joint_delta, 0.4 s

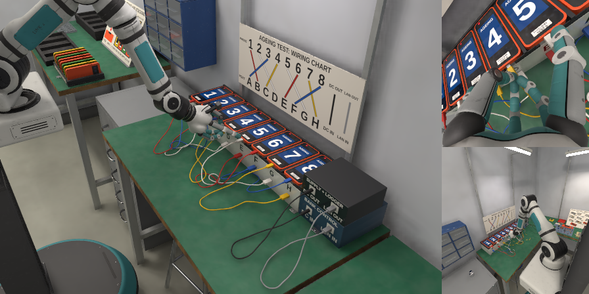R joints 24 44 115 148 29 13, 660 -199 100, 74 -5 -67, -67 2 -74, 2, tips 0 -7 143, 89 -29 145, 7 7 145, -7 7 145, -89 -29 145. Torso joints 737. Base. Camera 35 -1236 861, 43 71 -57, 85 -52 -1

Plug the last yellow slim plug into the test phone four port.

R498491492468464537498t500500500i500500500m497498498r503498498l500500500
